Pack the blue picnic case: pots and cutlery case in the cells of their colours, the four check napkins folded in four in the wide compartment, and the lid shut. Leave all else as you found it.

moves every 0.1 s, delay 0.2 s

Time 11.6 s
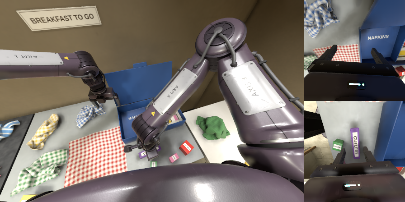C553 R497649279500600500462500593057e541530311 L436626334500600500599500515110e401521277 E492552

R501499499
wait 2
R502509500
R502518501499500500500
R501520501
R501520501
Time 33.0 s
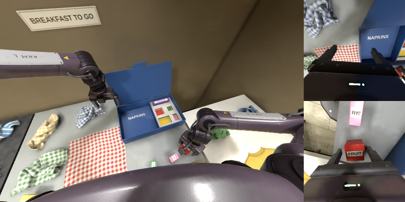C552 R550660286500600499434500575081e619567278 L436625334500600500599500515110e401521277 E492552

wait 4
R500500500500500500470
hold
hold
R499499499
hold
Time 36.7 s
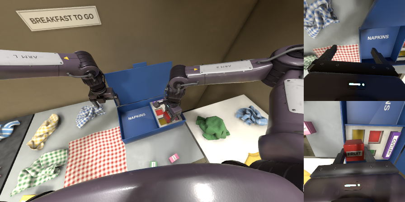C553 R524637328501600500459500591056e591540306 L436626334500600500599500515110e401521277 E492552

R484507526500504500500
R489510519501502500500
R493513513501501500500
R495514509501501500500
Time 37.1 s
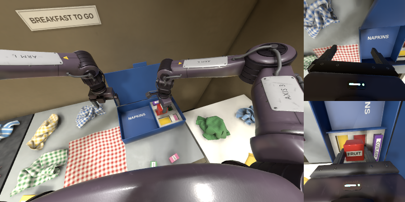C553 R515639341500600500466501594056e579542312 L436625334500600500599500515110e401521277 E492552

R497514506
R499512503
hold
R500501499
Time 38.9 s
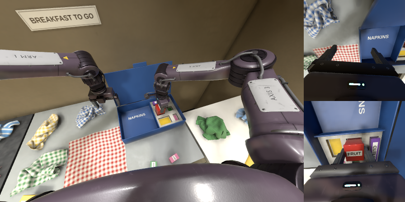C553 R513647345500600500467500594056e573547314 L436625334500600500599500515110e401521277 E492552

R500503499
R500504499
R501503499
R501503499
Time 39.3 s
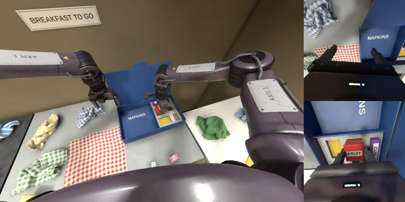C553 R513649345500600500467500594056e573548314 L436625334500600500599500515110e401521277 E492552

R500503499
R500503499
R501503499
R501503498
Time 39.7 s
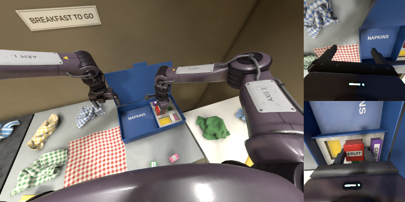C553 R513651345500600500467500594056e573549314 L436625334500600500599500515110e401521277 E492552

R500504498
R500504499
R500503499
R500502499
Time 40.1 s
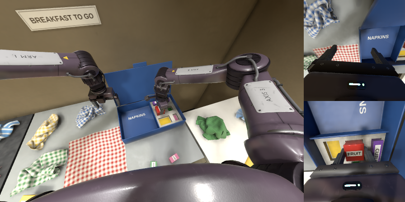C553 R513653345500600500467500594056e572550314 L436625334500600500599500515110e401521277 E492552

R500499499
hold
hold
hold
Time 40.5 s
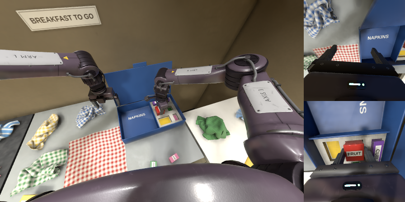C553 R513653345500600500467500594056e572550315 L436625334500600500599500515110e401521277 E492552

hold
hold
R500499499500500500510
R500499499500500500509
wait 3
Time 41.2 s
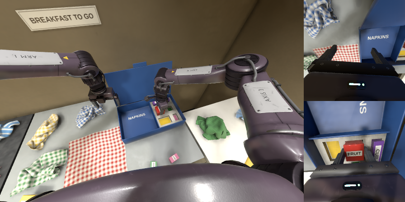C553 R513653345500600500467500594056e572550314 L436625334500600500599500515110e401521277 E492552

hold
hold
hold
R501490498
R501481497
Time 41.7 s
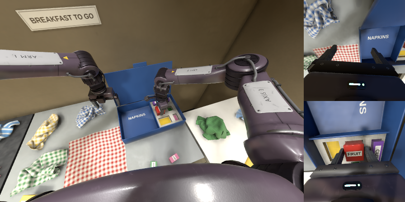C553 R513653345500600500467500594065e572550314 L436625334500600500599500515110e401521277 E492552

R501478495
R501479491500501500500
R500481483500502500500
R500483475500503500500
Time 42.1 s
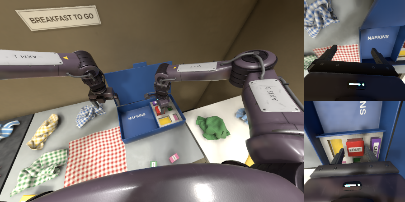C553 R513645344500600500467500595065e574547314 L436625334500600500599500515110e401521277 E492552

R499485469500504500500e504486497
R498489463500504500500e502484497
R495493459500505500500e502492498
R493497456499505500500
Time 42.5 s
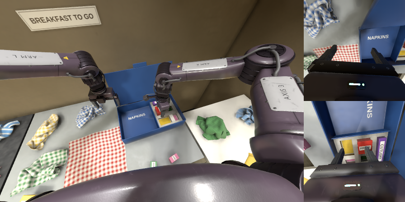C553 R513639333500600500472500596065e578543312 L436626334500600500599500515110e401521277 E492552

R491500454499505500500
R490502453500505500500e487494503
R491502452500505500500e484493504
R491501452500506500500e483501505
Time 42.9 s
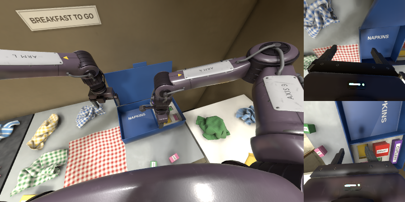C553 R510638313500600500480500598065e579541312 L436625334500600500599500515110e401521277 E492552

R490502452499506500500e480505506
R490502453499505500500e476506506
R492503455500505500500e472508505
R493504458500505500500
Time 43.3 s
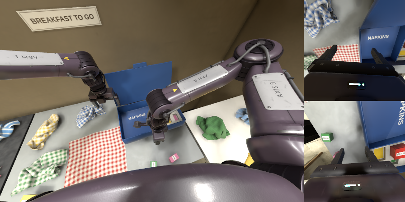C553 R505639292500600500488500599065e570540314 L436626334500600500599500515110e401521277 E492552

R494507463500504500500
R497511470500503500500
R499513474499503500500
R500514477
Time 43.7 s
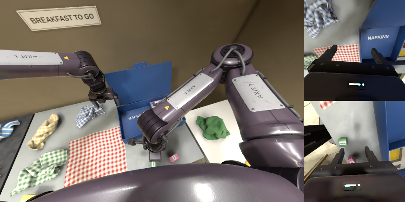C552 R503642275500600500495500600065e557544316 L436626334500600500599500515110e401521277 E492552

R500514478500502500500
R499513479500502500500
R499508486
hold
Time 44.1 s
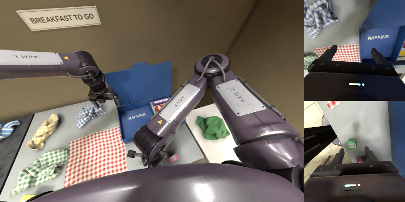C553 R502648265500600500498500600065e547551316 L436626334500600500599500515110e401521277 E492552

hold
hold
hold
hold
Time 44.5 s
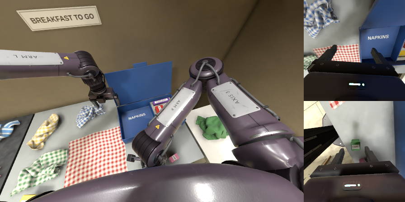C552 R502649263500600500499500600065e544554316 L436626334500600500599500515110e401521277 E492552

R502500499
R502500500500501500500
hold
hold
hold
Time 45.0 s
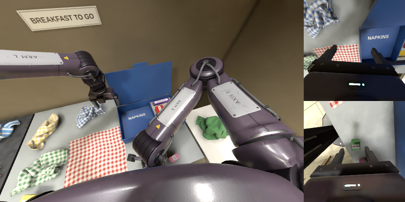C552 R502650263500600500499500600065e545554316 L436626334500600500599500515110e401521277 E492552

R501508499501500500489
R501517500e499507501
R501519501500501501500
R501517502
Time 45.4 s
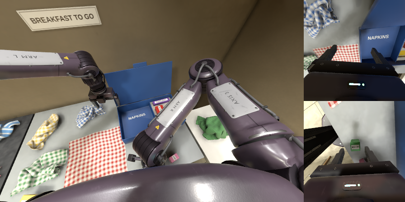C552 R502652263500600500500500600065e544555316 L436626334500600500599500515110e401521277 E492552

R501515501
R501512500
R501511499
R501509499
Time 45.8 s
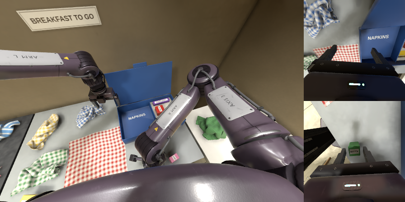C553 R502660264500600500501500600054e545559315 L436626334500600500599500515110e401521277 E492552

R501505499
hold
hold
hold
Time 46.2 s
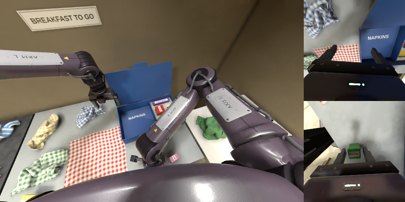C553 R502663264500600500501500600054e545562315 L436626334500600500599500515110e401521277 E492552

R500500499501501500477
hold
R501499499500500500500
R501499500
hold
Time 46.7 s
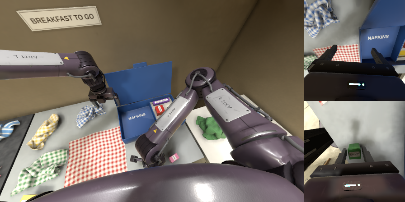C552 R502663264500600500501500600041e544562315 L436626334500600500599500515110e401521277 E492552

hold
R501500499500500500494
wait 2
R501489500
R502478501500499500500
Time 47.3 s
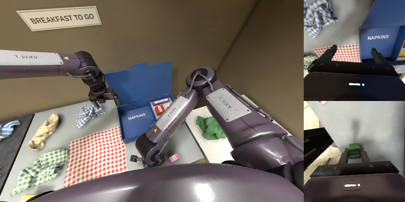C552 R502663264500600500501500600034e545562315 L436626334500600500599500515110e401521277 E492552

R503475504
R504477508500499500500e513479503
R507479515500497500500
R511481522500495500500
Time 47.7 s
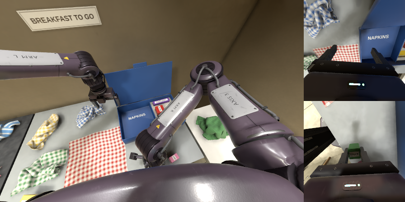C552 R503655266500600500500500600034e547557316 L436626334500600500599500515110e401521277 E492552

R514482528500495500500
R515483531500496500500
R515483532500496500500
R515483532500495500500
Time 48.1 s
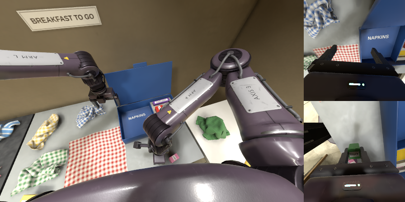C553 R508646277500600500493500600034e559548316 L436626334500600500599500515110e401521277 E492552

R515484533500495500500
R515487535500496500500e530485488
R515491538501496500500
R515495541501496500500
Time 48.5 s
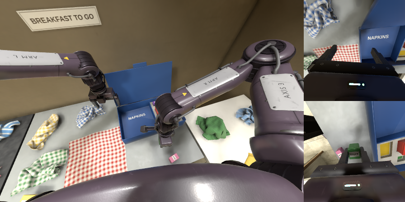C553 R514639292500600499486501599034e576540313 L436626334500600500599500515110e401521277 E492552

R515498544500496499500
R515500545500496499500
R515500545501496500500e506498496
R514500545501496500500e503497498
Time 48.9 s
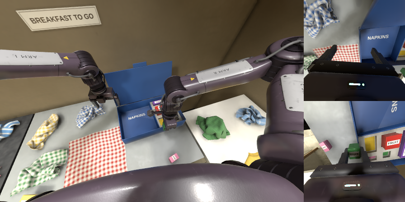C553 R520637311500600499480501598034e586537308 L436625334500600500599500515110e401521277 E492552

R515499545501496500500e499498500
R515500545501496500500e495499502
R514501542500496500500
R512503538500496500500
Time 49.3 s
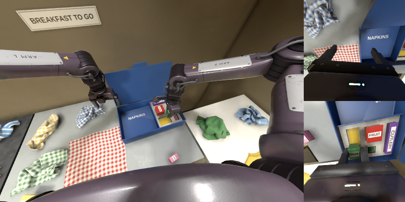C553 R527637332500600500474500597034e589536307 L436626334500600500599500515110e401521277 E492552

R509508529501497500500
R506513520501498500500
R504516513501498500500
R502517508
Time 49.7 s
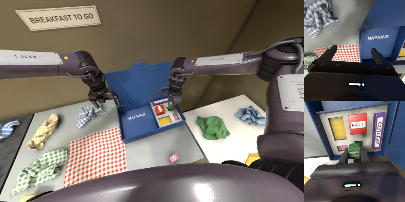C553 R531640348500600499469500595034e586537308 L436625334500600500599500515110e401521277 E492552

R501517504500499500500
R501514502
R501508500
hold
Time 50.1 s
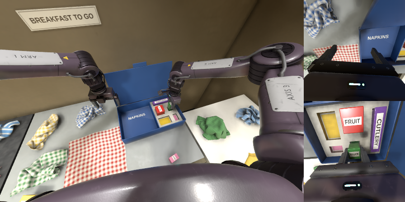C553 R532648351500600499467501594034e583541310 L436625334500600500599500515110e401521277 E492552

hold
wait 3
R499499499
hold
hold
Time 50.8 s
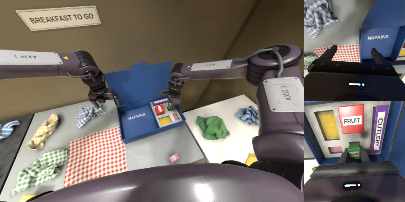C553 R532650352500600500467500594034e583542310 L436625334500600500599500515110e401521277 E492552

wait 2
R500501500
R500502500
R501502500
R501502500
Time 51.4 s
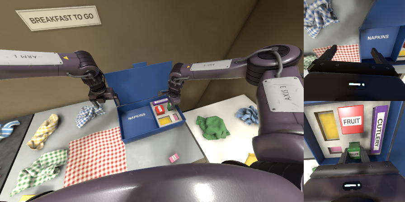C553 R532650352500600500467500594034e582543311 L436625334500600500599500515110e401521277 E492552

R501503499
R500503499
R500503499
R500504499
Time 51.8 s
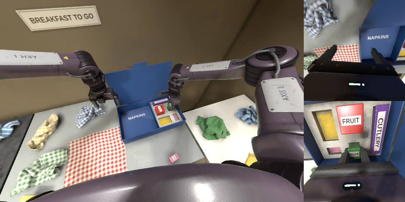C553 R532651352500600500467500594034e582543311 L436625334500600500599500515110e401521277 E492552

R500504499
R500503499
R500503499
R500503499
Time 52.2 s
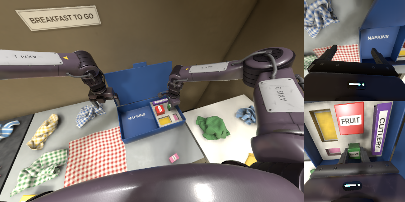C553 R532653352500600500467500594034e581545311 L436625334500600500599500515110e401521277 E492552

R501503499
R501503499
hold
hold
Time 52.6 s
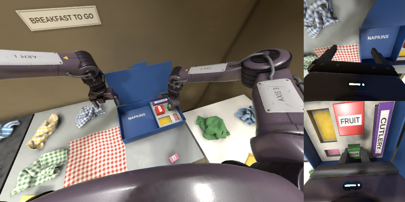C553 R532655352500600500467500594034e581546311 L436625334500600500599500515110e401521277 E492552

hold
R500499499500500500510
R500499499500500500509
hold
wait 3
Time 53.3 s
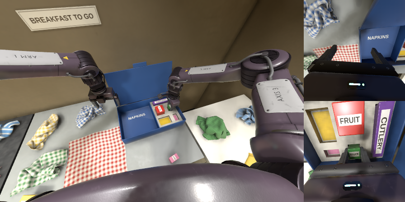C553 R532656352500600500467500594035e581546311 L436625334500600500599500515110e401521277 E492552

hold
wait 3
R500492498e498494500 L493500495500503500500e494506498
R500485498 L486501491500505500500e485510493
R500482498501500500500 L483502488500506500500e483511491
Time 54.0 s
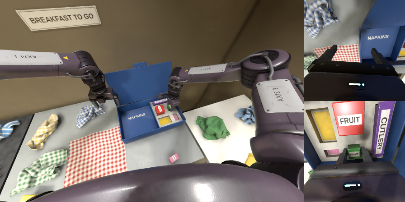C553 R532655352500600499467500594043e581546311 L436625334500600500599500514110e401521277 E492552

R500482498 L483502488501506500500e484512491
R500483499 L484501490501506500500e485512491
R500484499 L486501490500505500500e487512492
R501490498 L492501494500503500500e494508497
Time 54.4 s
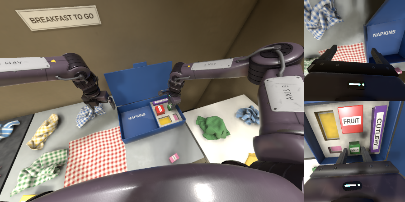C553 R532648352500600501467499594043e583541310 L429626329500600500600500505110e393525272 E492552

hold
hold
L501499499
hold
